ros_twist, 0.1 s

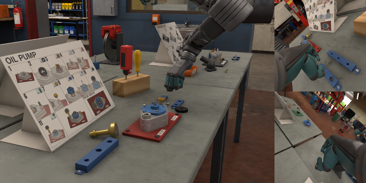R 441 -417 388, 1 0 -100, 100 2 1, 13, tips 17 27 107, 17 67 108, 6 43 74, -10 41 66. L 313 277 59, 0 0 -100, -67 -75 0, 8, tips 18 -31 107, 18 -63 107, 7 -44 74, -10 -40 66. Base. Camera 397 1468 417, 6 -96 -29, -100 -6 1

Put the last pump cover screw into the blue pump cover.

right_twist: {linear: {x: 0.000, y: 0.000, z: 0.000}, angular: {x: 0.00, y: 0.00, z: 0.00}}
right_gripper: {position: 0.013}
right_thumb: {thumb_x: 0.000, thumb_y: 0.000, thumb_z: 0.000}
right_index: {index_x: 0.000, index_y: 0.000, index_z: 0.000}
right_middle: {middle_x: 0.000, middle_y: 0.000, middle_z: 0.000}
right_ring: {ring_x: 0.000, ring_y: 0.000, ring_z: 0.000}
left_twist: {linear: {x: 0.001, y: -0.006, z: -0.053}, angular: {x: -0.02, y: 0.02, z: -0.29}}
left_gripper: {position: 0.008}
left_thumb: {thumb_x: 0.000, thumb_y: 0.000, thumb_z: 0.000}
left_index: {index_x: 0.000, index_y: 0.000, index_z: 0.000}
left_middle: {middle_x: 0.000, middle_y: 0.000, middle_z: 0.000}
left_ring: {ring_x: 0.000, ring_y: 0.000, ring_z: 0.000}
cmd_vel: {linear: {x: 0.000, y: 0.000}, angular: {z: 0.00}}
